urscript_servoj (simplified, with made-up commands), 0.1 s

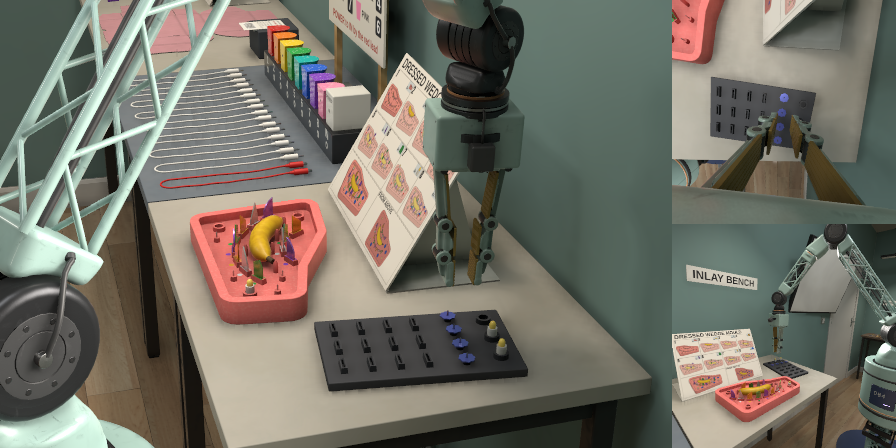R joints 63 33 112 2 36 -56, 355 -614 925, 1 2 -100, -13 -99 -2, 27. Torso joints 76. Base. Camera -959 -50 1653, 87 -25 -42, -28 -96 0
servoj([1.0917, 0.5792, 1.9525, 0.0265, 0.6245, -0.9787])
rq_move(216)
set_torso([0.076])
set_base([0.000, 0.000, 0.0000])

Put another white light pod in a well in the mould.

servoj([1.1336, 0.6205, 1.9291, 0.0042, 0.5923, -0.9969])
set_base([0.000, 0.000, -0.0001])
